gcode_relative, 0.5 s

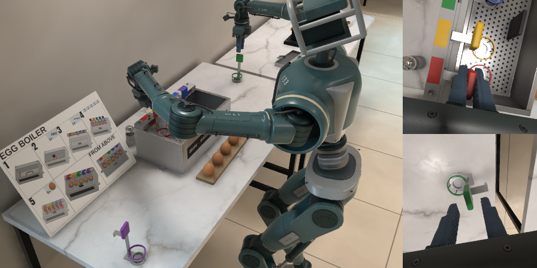R 466 -567 162, 0 0 -100, -1 -100 0, 32. L 550 117 193, -5 -38 -92, -99 15 -1, 9. Base. Camera -84 1220 1005, 31 -75 -59, -92 -38 -1

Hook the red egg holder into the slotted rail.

T2 G91 G1 X1.5 Y-1.0 Z-11.5 A0.0 B0.0 C0.0 S0.5
